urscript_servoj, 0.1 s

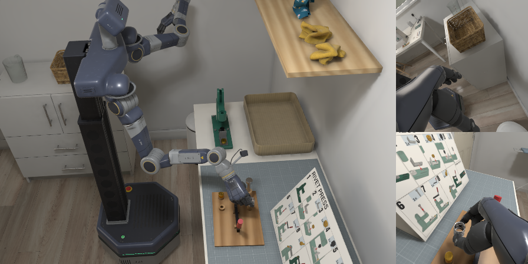R joints 37 30 -18 77 -20 -63 79, 585 -501 107, 52 -3 -85, 9 -99 9, 9, tips 15 29 124, 15 63 126, 6 45 64, -10 42 56, -22 41 51. L joints 40 87 65 44 -104 -108 102, 254 696 287, 5 13 -99, 98 17 7, 96, tips 15 12 123, 21 -106 124, 4 -106 125, -13 -107 122, -28 -104 102. Torso joints 620. Base. Camera 360 -1492 1359, 2 76 -65, 100 -5 -3
servoj([0.6485, 0.5214, -0.3188, 1.3408, -0.3548, -1.0956, 1.3812]) # right
rq_move(230) # right
set_thumb([0.015, 0.029, 0.124]) # right
set_index([0.015, 0.063, 0.126]) # right
set_middle([0.006, 0.045, 0.064]) # right
set_ring([-0.010, 0.042, 0.056]) # right
set_little([-0.022, 0.041, 0.051]) # right
servoj([0.6898, 1.5251, 1.1373, 0.7625, -1.8191, -1.8833, 1.7839]) # left
rq_move(0) # left
set_thumb([0.015, 0.012, 0.123]) # left
set_index([0.021, -0.106, 0.124]) # left
set_middle([0.004, -0.106, 0.125]) # left
set_ring([-0.013, -0.107, 0.122]) # left
set_little([-0.028, -0.104, 0.102]) # left
set_torso([0.620])
set_base([0.000, 0.000, 0.0000])

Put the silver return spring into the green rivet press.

servoj([0.5339, 0.5273, -0.3642, 1.4362, -0.5708, -1.2757, 1.5159]) # right
rq_move(255) # right
set_thumb([0.016, 0.040, 0.121]) # right
set_index([0.017, 0.052, 0.122]) # right
set_ring([-0.011, 0.044, 0.055]) # right
set_little([-0.021, 0.041, 0.051]) # right
servoj([0.6901, 1.5252, 1.1374, 0.7616, -1.8191, -1.8837, 1.7845]) # left
set_base([0.000, 0.000, -0.0004])
